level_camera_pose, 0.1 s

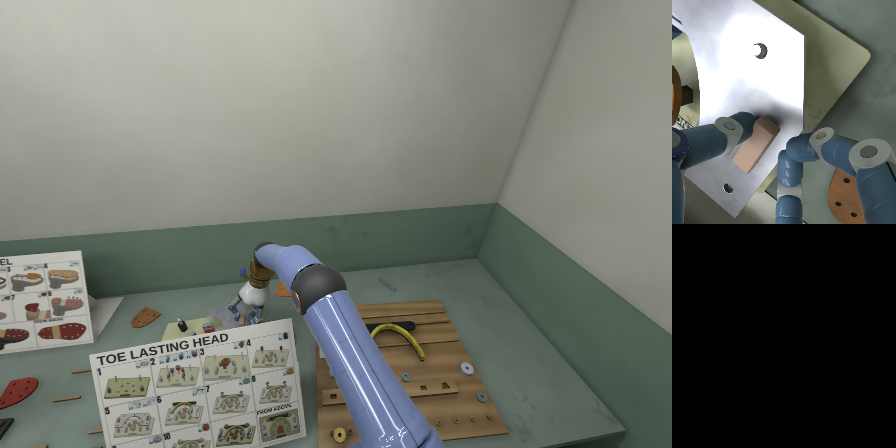R -278 724 546, -34 93 -13, 91 36 18, 16, tips 0 -29 146, 4 8 140, -5 8 141. Base. Camera 807, 0 56 83, 100 0 0
R430681387466593487591536518016t500500500i500500500m500500500 B500500500

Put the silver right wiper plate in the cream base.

R431682387465593487591537518016t500532483i477480477m524480475
